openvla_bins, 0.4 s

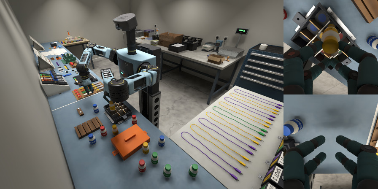R -456 -25 1137, 3 82 58, -62 -44 65, 18, tips 19 -17 131, 19 17 131, -19 17 131, -19 -17 131. L -228 42 994, 3 82 57, -99 -4 12, 23, tips 19 19 131, 19 -20 131, -19 -6 130, -19 5 130. Base. Camera 768, -3 -82 -57

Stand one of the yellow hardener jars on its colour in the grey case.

128 128 128 128 128 128 41 128 128 128 128 128 128 128 128 128 128 128 128 129 149 142 128 128 128 19 128 128 128 128 128 128 128 128 128 128 128 128 128 128 128
